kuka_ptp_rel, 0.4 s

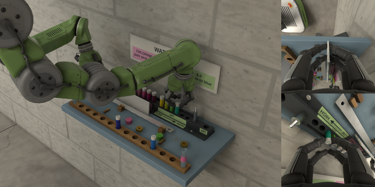R joints 16 18 36 46 164 107 -4, 642 -273 73, 25 25 -93, -71 71 0, 13, tips 19 -13 147, 18 15 147, -18 6 144, -18 -8 144. L joints -2 19 19 59 163 117 -35, 576 86 25, 0 -37 -93, 100 0 0, 0, tips 18 6 146, 18 -8 146, -18 -7 146, -18 6 146. Torso joints 793. Base. Camera -230 -861 770, 63 56 -54, 66 -75 1

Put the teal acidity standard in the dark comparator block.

R: PTP_REL {A1 0.65, A2 -3.44, A3 4.23, A4 2.90, A5 -2.49, A6 5.07, A7 -1.51}
R: GRIP(21.7)
R: SET_thumb({thumb_x 0.1, thumb_y -6.4, thumb_z -0.6})
R: SET_index({index_x 0.0, index_y 5.4, index_z -0.6})
R: SET_middle({middle_x 0.0, middle_y 9.1, middle_z 1.3})
R: SET_ring({ring_x 0.0, ring_y -8.1, ring_z 1.3})
L: PTP_REL {A1 -0.01, A2 -0.09, A3 0.07, A4 0.10, A5 -0.04, A6 0.07, A7 -0.01}
